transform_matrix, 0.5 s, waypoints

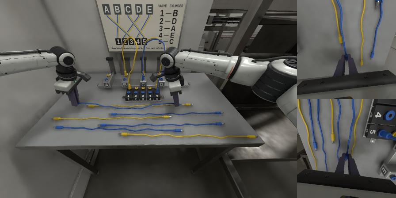R 540 -155 50, 0 -29 -96, 100 -4 2, 12. L 542 405 52, 0 29 -96, -100 -3 -1, 12. Base. Head 0 43. Camera 153 0 440, 73 0 -68, 0 -100 0
right matrix: 0.042 0.999 0.005 0.540 0.957 -0.039 -0.286 -0.155 -0.286 0.016 -0.958 0.050; gripper: 0.012
left matrix: 0.034 -0.999 -0.004 0.542 -0.957 -0.033 0.287 0.405 -0.287 -0.006 -0.958 0.052; gripper: 0.012
base: 0.000 0.000 0.000
head: 0.000 0.749

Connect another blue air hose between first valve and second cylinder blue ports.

right matrix: 0.388 0.915 0.111 0.535 0.902 -0.401 0.160 -0.129 0.191 0.039 -0.981 0.108; gripper: 0.007
left matrix: 0.211 -0.976 0.063 0.563 -0.959 -0.219 -0.182 0.398 0.192 -0.022 -0.981 0.108; gripper: 0.007
